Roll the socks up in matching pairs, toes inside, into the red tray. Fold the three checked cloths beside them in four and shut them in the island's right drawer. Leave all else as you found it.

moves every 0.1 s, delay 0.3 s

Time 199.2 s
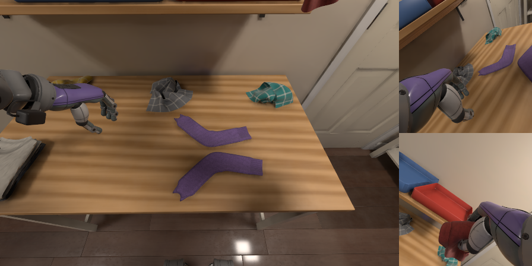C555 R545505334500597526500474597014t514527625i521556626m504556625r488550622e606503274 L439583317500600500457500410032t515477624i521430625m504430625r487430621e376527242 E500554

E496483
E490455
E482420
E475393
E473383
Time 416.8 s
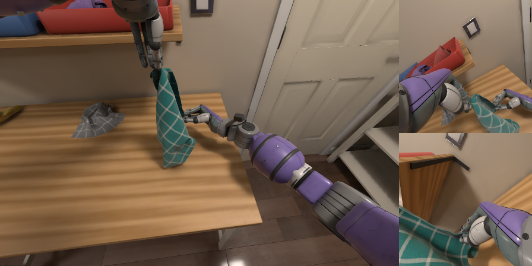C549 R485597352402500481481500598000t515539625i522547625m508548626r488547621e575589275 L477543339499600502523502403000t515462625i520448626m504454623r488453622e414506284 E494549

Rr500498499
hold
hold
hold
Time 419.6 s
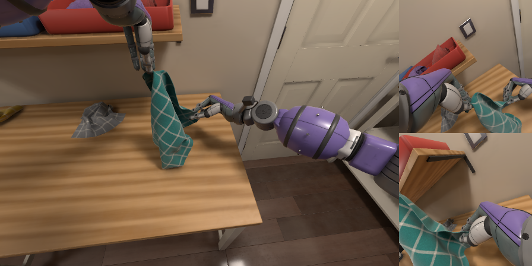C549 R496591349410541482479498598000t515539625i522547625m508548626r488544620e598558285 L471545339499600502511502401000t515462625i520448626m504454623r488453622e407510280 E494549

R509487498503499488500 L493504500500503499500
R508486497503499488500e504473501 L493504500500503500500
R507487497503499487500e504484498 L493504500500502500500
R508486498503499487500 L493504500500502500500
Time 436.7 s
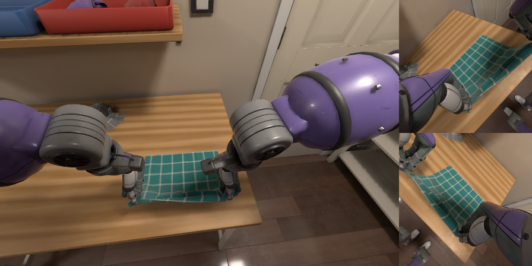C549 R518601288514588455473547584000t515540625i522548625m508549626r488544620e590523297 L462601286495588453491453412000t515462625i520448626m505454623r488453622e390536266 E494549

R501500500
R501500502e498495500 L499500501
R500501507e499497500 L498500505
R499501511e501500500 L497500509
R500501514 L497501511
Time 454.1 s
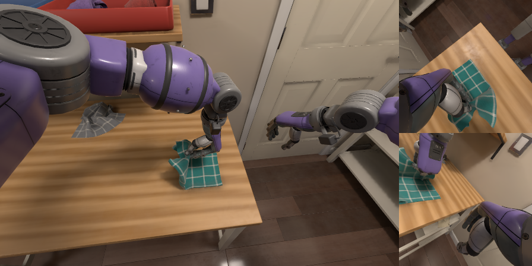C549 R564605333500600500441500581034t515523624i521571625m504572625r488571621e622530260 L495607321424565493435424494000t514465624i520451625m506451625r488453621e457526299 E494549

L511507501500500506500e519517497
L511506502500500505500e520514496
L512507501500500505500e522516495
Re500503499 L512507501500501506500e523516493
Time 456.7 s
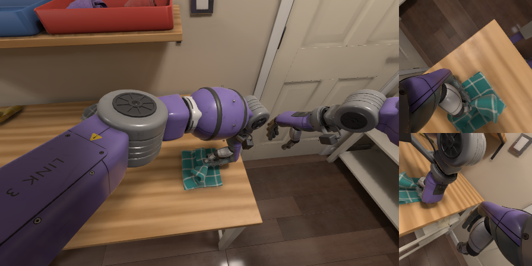C549 R564605333500600500441500581034t515523624i521571625m504572625r488571621e622531259 L509620322418557492443418495000t514465624i520451625m506452625r488453621e475548294 E494549

L498497500500500498500t501525501i500469501m500471501r499473500e492504501
L499497500501500498500t500524501r501483499e492502501
L499497500i500487498m500490499r502490498e492503501
L499497500500500499500t500503500e493504500
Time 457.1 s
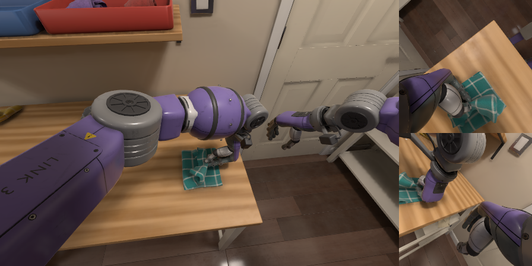C549 R564605333500600500441500581034t515523624i521571625m504572625r488571621e622530259 L509620322420559492441419494022t515472624i521437627m504433626r486432624e472548294 E494549

L498497500500500498500e492504501
L499497499500500498500e492503501
L498498499500500498500r500499500e493503501
L498498500500500498500e493504500
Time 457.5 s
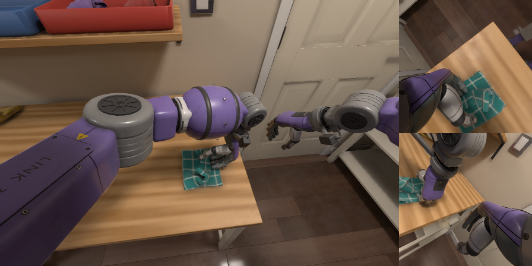C549 R564605333500600500441500581034t515523624i521571625m504572625r488571621e622531259 L508618323421561492439421494056t515489624i521418625m504418625r488418621e469550295 E494549

L498497500500500498500e494504500
L499498500500500498500
L499498500
L499497500500500498500
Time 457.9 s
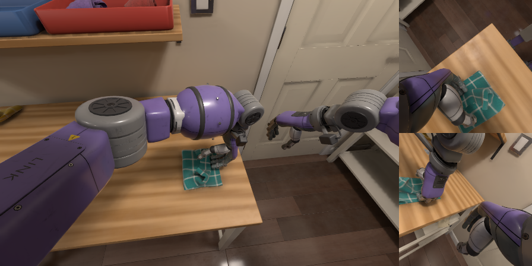C549 R564605333500600500441500581034t515523624i521571625m504572625r488571621e622531259 L508618322423564492437423494056t515489625i521418625m504417625r488417621e465551295 E494549

L498497500500500498500
L498497500500500498500
L498498500500500498500
L499498499
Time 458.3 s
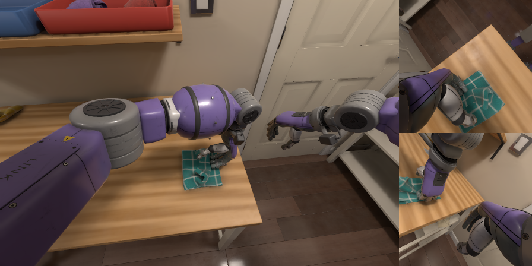C549 R564605333500600500441500581034t515523624i521571625m504572625r488571621e622531259 L507616322425566492435425494056t515489625i521418625m504417625r488417621e463551295 E494549

L499498500500500498500
L499498500
hold
hold
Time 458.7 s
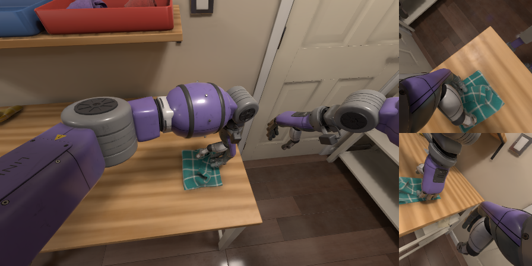C549 R564605333500600500441500581034t515523624i521571625m504572625r488571621e622531259 L507616322427567493433426494056t515489625i521418625m504417625r488417621e461551296 E494549

hold
L499499500501500494500
L498498499502500487500
L496497498502500484500
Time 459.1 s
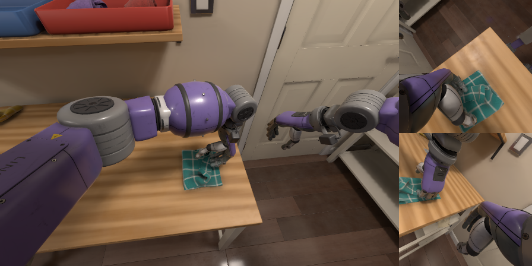C549 R564605333500600500441500581034t515523624i521571625m504572625r488571621e622531259 L506615322427568493432427494056t515489625i521418625m504417625r488417621e460551296 E494549

L496497498501500484500
L497497499501499484500
L497497499501499484500
L497497498501500484500
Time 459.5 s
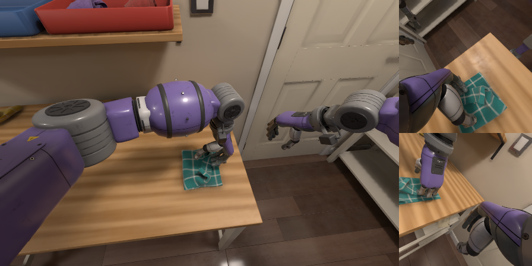C549 R564605333500600500441500581034t515523624i521571625m504572625r488571621e622531259 L506615322443582495419442492056t515489625i521418625m504417625r488417621e448553295 E494549

L496498498501500484500
L495500498502500484500
L494501499502500484500
L494502498501500484500
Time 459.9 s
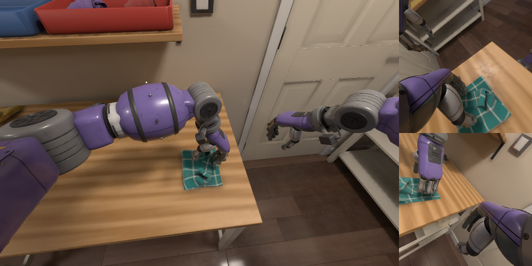C549 R564605333500600500441500581034t515523624i521571625m504572625r488571621e622531259 L506614321463593496408463491056t515489625i521418625m504417625r488417621e434557292 E494549

L494502498501500485500e475510485
L494503498501500485500e476509484
L494503498501500485500
L494503497501500485500
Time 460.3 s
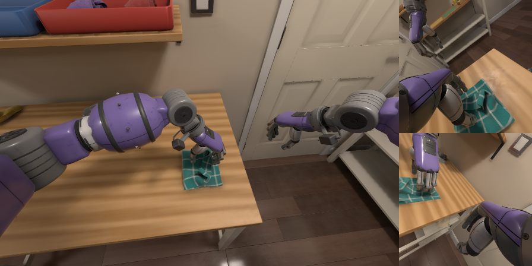C549 R564605333500600500441500581034t515523624i521571625m504572625r488571621e622531259 L504615320485599499402485490056t515489625i521418625m504417625r488417621e423562285 E494549

L494503498501500484500
L494503498502500484500
L494503498502500486500
L496502499501500491500
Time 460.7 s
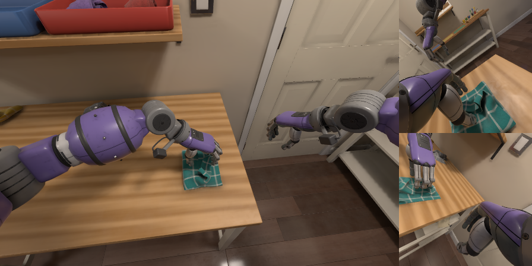C549 R564605333500600500441500581034t515523624i521571625m504572625r488571621e622531259 L503616320507600500401507490056t515489625i521418625m504417625r488417621e414567278 E494549

hold
hold
hold
L501505500500500496500
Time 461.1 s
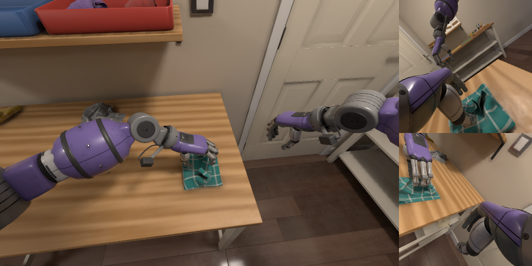C549 R564605333500600500441500581034t515523624i521571625m504572625r488571621e622531259 L501616319521598502403521491056t515489625i521418625m504417625r488417621e411570272 E494549

L501509501501500493500
L501512501501500491500
L502511502501500491500
L504508501500500494500
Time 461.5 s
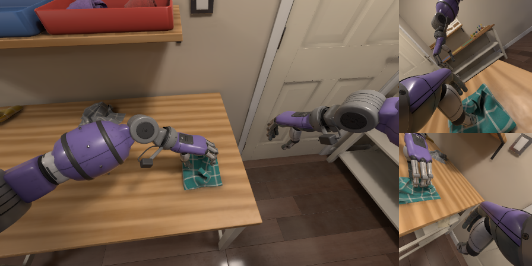C549 R564605333500600500441500581034t515523624i521571625m504572625r488571621e622531259 L502618319526597502404526491056t515489625i521418625m504417625r488417621e411573271 E494549

L506504501
L508502500
L509502500
L509501501
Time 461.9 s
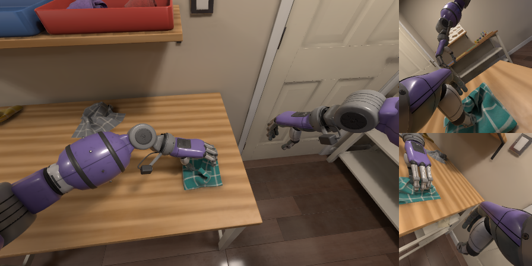C549 R564605333500600500441500581034t515523624i521571625m504572625r488571621e622531259 L504621320534594503407534491056t515489625i521418625m504417625r488417621e412577268 E494549

L510500501
L511500500
L510500500
L510500501
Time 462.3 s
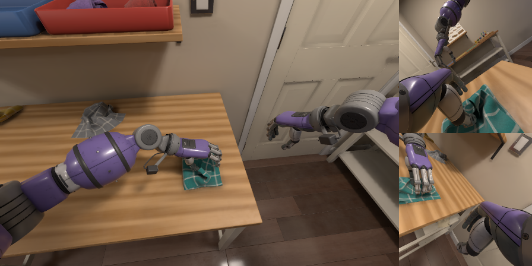C549 R564605333500600500441500581034t515523624i521571625m504572625r488571621e622531259 L508622320534594503406534491056t515489625i521418625m504417625r488417621e415577270 E494549

L510500501e505498506
L510500500
L510500500
hold
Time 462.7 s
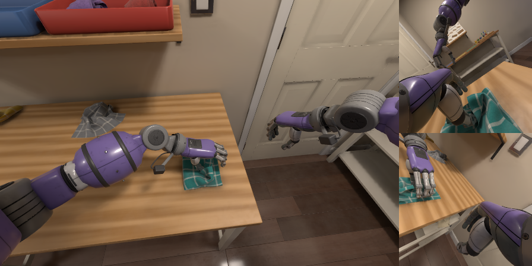C549 R564605333500600500441500581034t515523624i521571625m504572625r488571621e622531259 L512622320534594503406534491056t515489625i521418625m504417625r488417621e418577272 E494549

hold
L500500500
hold
hold
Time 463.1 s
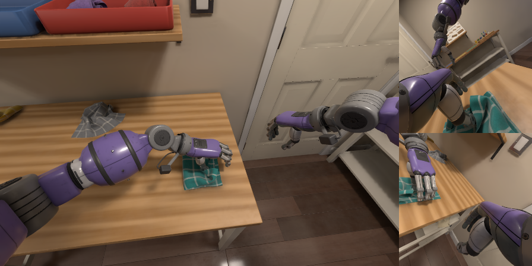C549 R564605333500600500441500581034t515523624i521571625m504572625r488571621e622531259 L515622320534594503406534491056t515489625i521418625m504417625r488417621e419577273 E494549

L504500499
L508499499
L510499498
L510500498
L511500498
L510499498
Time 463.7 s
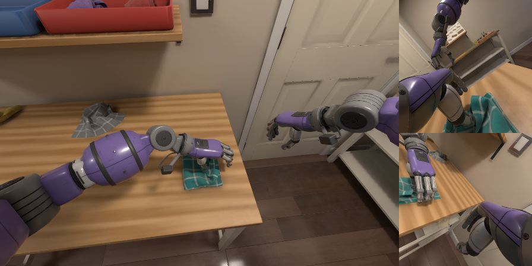C549 R564605333500600500441500581034t515523624i521571625m504572625r488571621e622531259 L517622320534594503406534491056t515489625i521418625m504417625r488417621e421578274 E494549

L510499498
L510499499
L509500499
L509499499
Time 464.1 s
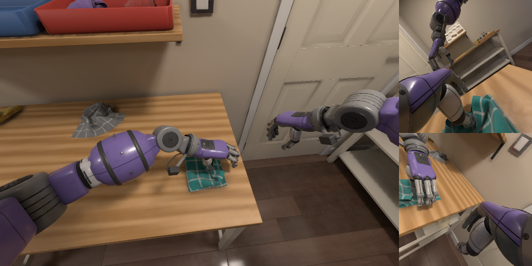C549 R564605333500600500441500581034t515523624i521571625m504572625r488571621e622531259 L521621319534594503406534491056t515489625i521418625m504417625r488417621e423578275 E494549

L509499499
L509499499
L509500499
L509499499
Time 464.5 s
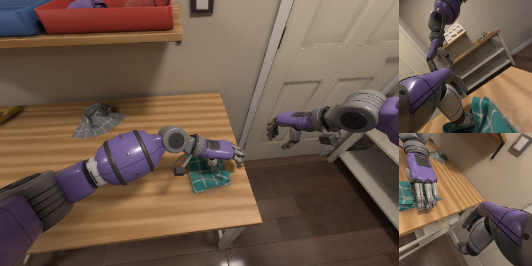C549 R564605333500600500441500581034t515523624i521571625m504572625r488571621e622531259 L525621319534594503406534491056t515489625i521418625m504417625r488417621e426578276 E494549

L509497500
L508494501
L507493501
L507492501
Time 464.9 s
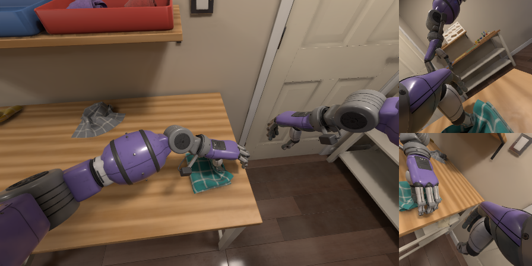C549 R564605333500600500441500581034t515523624i521571625m504572625r488571621e622531259 L529621318534594503406534491056t515489625i521418625m504417625r488417621e429578277 E494549

L504491501
L500490502
L497489503
L497489503
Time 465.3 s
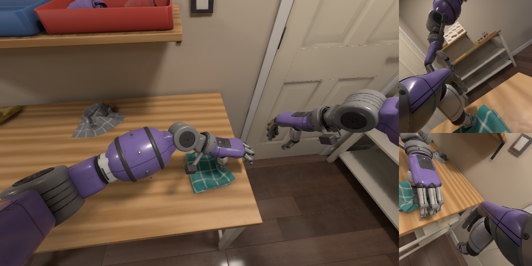C549 R564605333500600500441500581034t515523624i521571625m504572625r488571621e622531259 L532618319534594503406534491056t515489625i521418625m504417625r488417621e430577279 E494549

L497489502
L497490502
L497490503e496492504
L498490502
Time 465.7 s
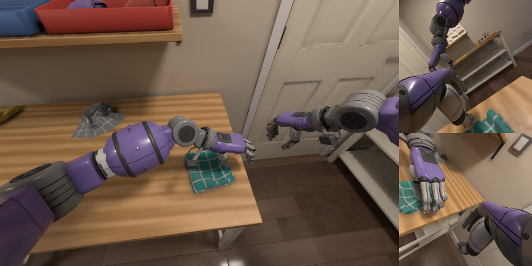C549 R564605333500600500441500581034t515523624i521571625m504572625r488571621e622531259 L531613320534594503406534491056t515489625i521418625m504417625r488417621e429575280 E494549

L499494501
hold
hold
hold
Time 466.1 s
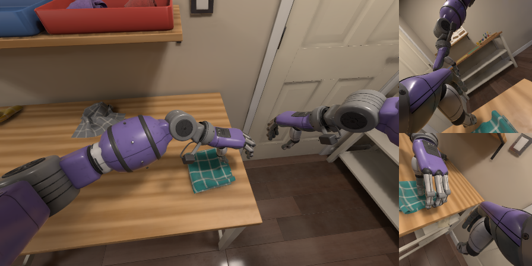C549 R564605333500600500441500581034t515523624i521571625m504572625r488571621e622531259 L530609321534594503406534491056t515489625i521418625m504417625r488417621e428573281 E494549

R499500502t500504500i500495500m500495500r500495500 L490498505500493501500t500495499i500506500m500505500r500506500
R497500503 L481497510499487503500t500489499i500511500m500511500r500511500
R496500503t500504500i500495500m500495500r500496500 L477497512498484504500t500488500i500512500m500512500r500512500
R497500504m500499500 L477497512498484504500t500490500i500511500m500512500r500511500
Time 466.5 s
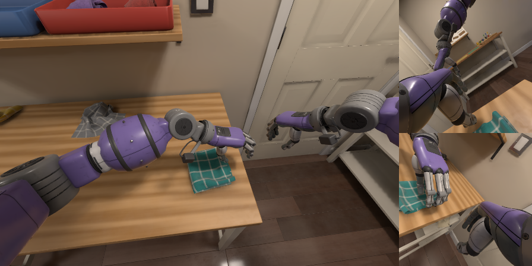C549 R564605333500600500441500581032t515523624i521570626m504570625r488570621e622531259 L528609322533594504407534487053t515487625i521419625m504419625r488418621e426573281 E494549

R497500504t501509498i500494498m500497499 L477497513498484504500t500492500i500505500m500505500r500505500
R497500504t501500500i500499500m500499500 L477497512498484503500t500498500i500504500m500504500r500504500
R497500504t500505499i500497499m500498499 L477497512499484503500t500498500
R497500503t499497501i500503501m500501500 L477497512499484504500t500496499i500504499
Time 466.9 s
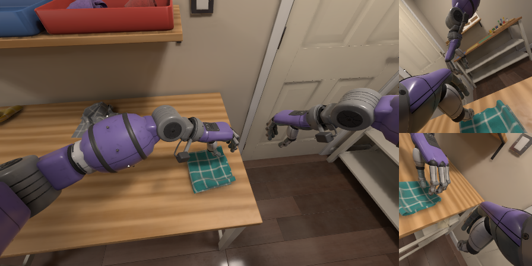C549 R563605335500600500442500581021t515529624i521564625m504566625r488566621e621530261 L518608327526596508410528465026t515474624i521433625m504433625r488432621e420571279 E494549

R496500503 L477497513498484504500t500499500i500501500
R497500504m500501501 L477497513498484504500t500496500i500502500m500501500
R496500504 L477497512498484504500t501491498i500505499m500503499
R496500504 L478497512498484504500t500501500i500499500m500499500
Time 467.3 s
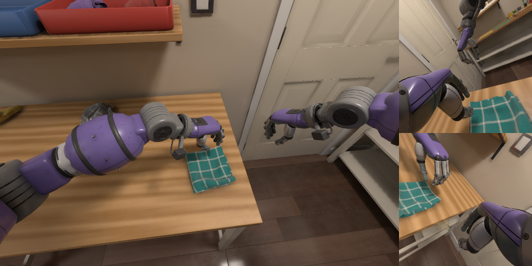C549 R561605336500600500441500581020t515529624i521564625m504565625r488566621e620530263 L508606332519597511420523445020t515471624i521436625m504435625r488434621e416571276 E494549

R495501505 L476501513498484503500m500499501
R493501506500499500500 L475504515497483502500i500496501m500499501
R491502507500498500500 L474505516497482502500
R491502507500498500500 L474504516497482502500e498498500
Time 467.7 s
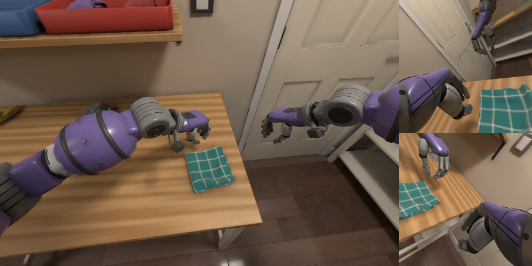C549 R560606338500600500442500581022t515528624i521565625m504566625r488566621e619530266 L498606338512599512434517427019t515469624i521436625m504435625r488434621e413571274 E494549

R491502507500498500500 L474505516497482502500
R492502507501498500500 L475505515497483502500
R492502507501498501500 L474505515496482502500
R492502507500498501500 L474505516496482502500
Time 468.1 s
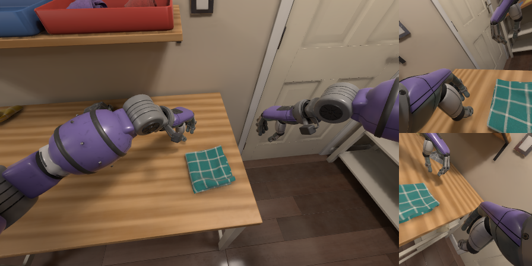C549 R556606341500600500439500579022t515528624i521565625m504566625r488566621e616530270 L487608344507599510455512412021t515471624i521435625m504435626r488434621e412571273 E494549

R491502508500498500500 L474505517497482502500
R491502507501498500500 L475505516497483501500
R491502507501498500500e493497510 L474504516497482501500
R492502506500498500500 L475504514497483502500
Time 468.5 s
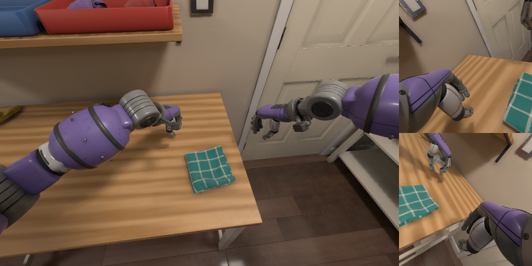C549 R552607344499600500437499578022t515528624i521565625m504566625r488566621e614530274 L476610350503600505479506402021t515472624i521435625m504435626r488434621e413571274 E494549

R495501505 L485503509498489502500
L494501504
hold
hold
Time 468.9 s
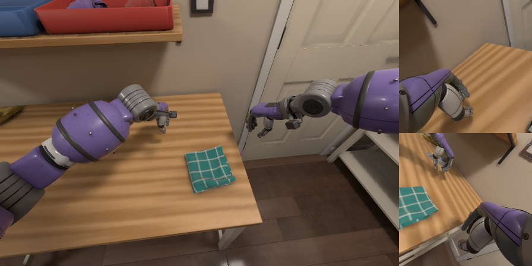C549 R549608347499600501435499576022t515528624i521565625m504566625r488566621e611530278 L467612356500600501501501400021t515472624i521435625m504435626r488434621e415571275 E494549

hold
B500502500
B500505500
B500509500
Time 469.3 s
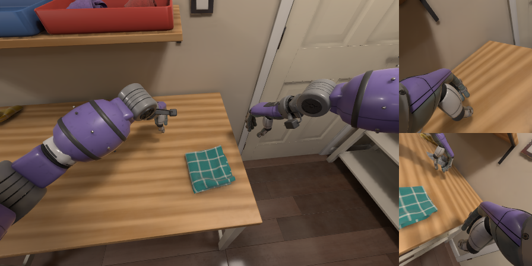C549 R549608347499600501435499576022t515528624i521565625m504566625r488566621e611530278 L467611356500600501501501400021t515472624i521435625m504435626r488434621e415571276 E494549

B500513500
B500516500
B500519500
B500523500
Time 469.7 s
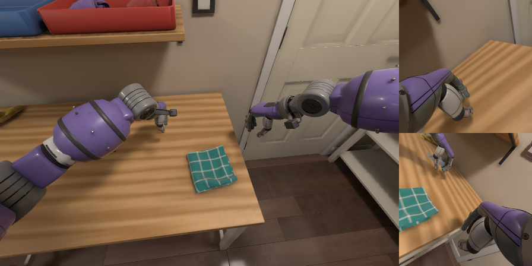C549 R549608347499600501435499576022t515528624i521565625m504566625r488566621e611530278 L467611356500600501501501400021t515472624i521435625m504435626r488434621e415571276 E494549

B500527500
B500529500
B500531499
B500533499
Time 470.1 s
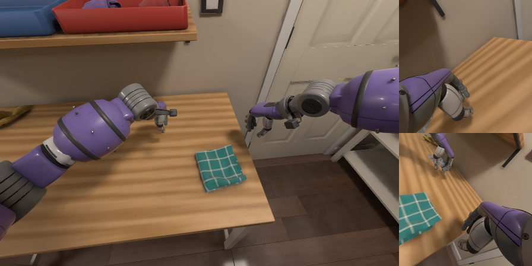C549 R549608347499600501435499576022t515528624i521565625m504566625r488566621e611530278 L466611356500600501501501400021t515472624i521435625m504435626r488434621e415571276 E494549

B500536500
B500538500
B501539500
B501539500
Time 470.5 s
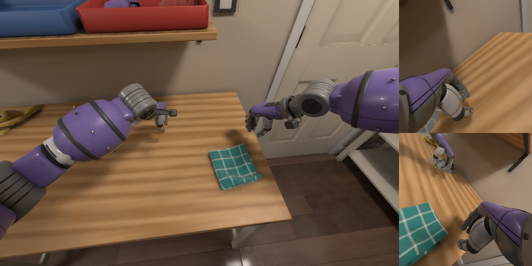C549 R549608347499600501435499576022t515528624i521565625m504566625r488566621e611530278 L466611356500600501501501400021t515472624i521435625m504435626r488434621e415571276 E494549

B500540500
B500540499
B500540499
B500539500
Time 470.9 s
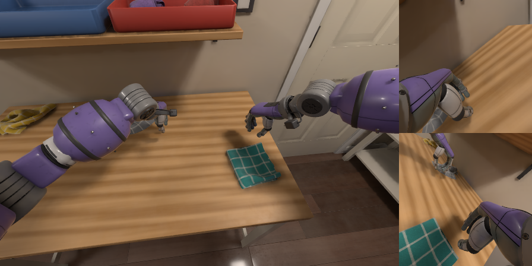C549 R549608347499600501435499576022t515528624i521565625m504566625r488566621e611530278 L467612356500600501501501400021t515472624i521435625m504435626r488434621e415571275 E494549

B500539500
B500538500
B500537500
B500535500
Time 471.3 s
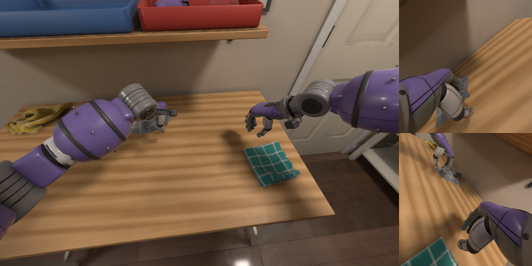C549 R549608347499600501435499576022t515528624i521565625m504566625r488566621e611530278 L467611356500600501501501400021t515472624i521435625m504435626r488434621e415571276 E494549

B500533500
B500530500
B500528500
B500525499
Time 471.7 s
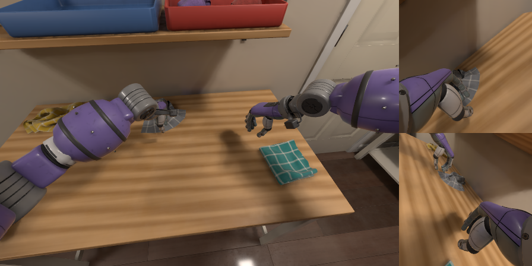C549 R549608347499600501435499576022t515528624i521565625m504566625r488566621e611530278 L467611356500600501501501400021t515472624i521435625m504435626r488434621e415571276 E494549

B500521499
B500519500
B500516500
B500512500
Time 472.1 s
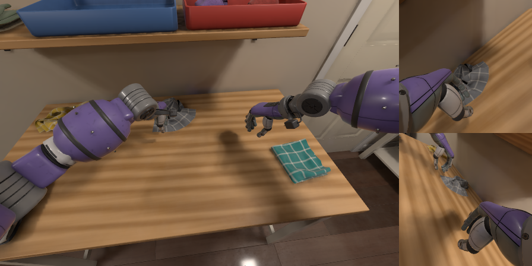C549 R549608347499600501435499576022t515528624i521565625m504566625r488566621e612530278 L467611356500600501501501400021t515472624i521435625m504435626r488434621e416571276 E494549

B500507500
R501500500 B500503500
hold
hold
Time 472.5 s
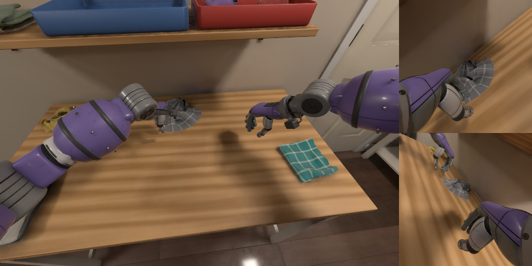C549 R549608347499600501435499576022t515528624i521565625m504566625r488566621e612530278 L467612356500600501501501400021t515472624i521435625m504435626r488434621e416571276 E494549

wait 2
E506503
E518509
E526513
E523511
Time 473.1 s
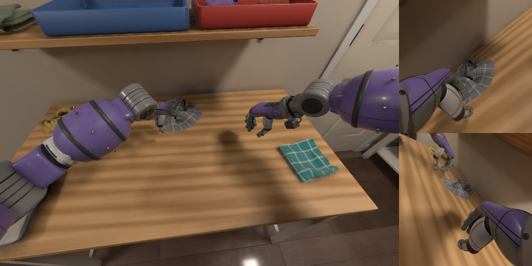C549 R549608347499600501435499576022t515528624i521565625m504566625r488566621e611530278 L467611356500600501501501400021t515472624i521435625m504435626r488434621e415571276 E494549

hold
hold
hold
hold
